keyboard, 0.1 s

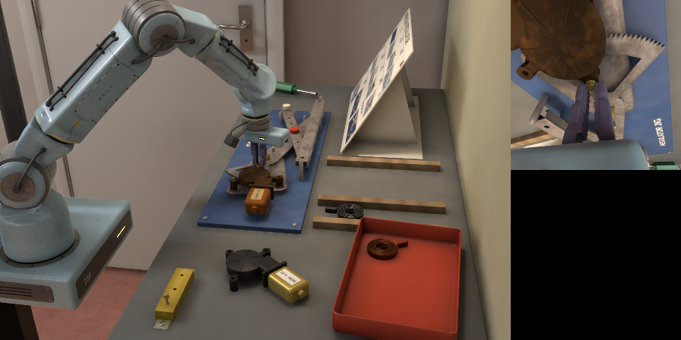R -21 671 1369, 0 100 0, -90 0 44, 8. Base. Camera 727, -2 46 89, 100 4 0

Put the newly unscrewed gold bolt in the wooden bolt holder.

> a1 s1 q11 x8
